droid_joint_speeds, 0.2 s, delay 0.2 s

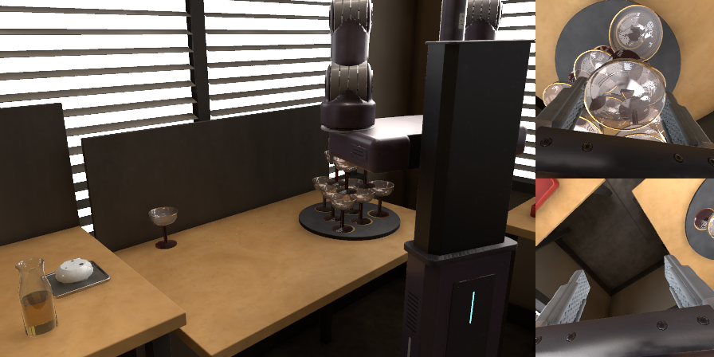R joints 40 9 19 113 0 39 -34, 314 -403 377, 0 0 -100, 9 100 0, 94. L joints -30 14 53 91 0 23 -2, 350 22 232, 0 0 -100, 53 85 0, 89. Torso joints 843. Base. Camera -914 740 597, 91 -32 -28, -34 -94 -2

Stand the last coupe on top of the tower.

[0.00, 0.01, 0.00, -0.01, 0.00, 0.00, 0.00, 0.00, 0.00, 0.01, 0.00, -0.01, 0.00, 0.00, 0.00, 0.00, 0.000, 0.000, 0.000, 0.00]
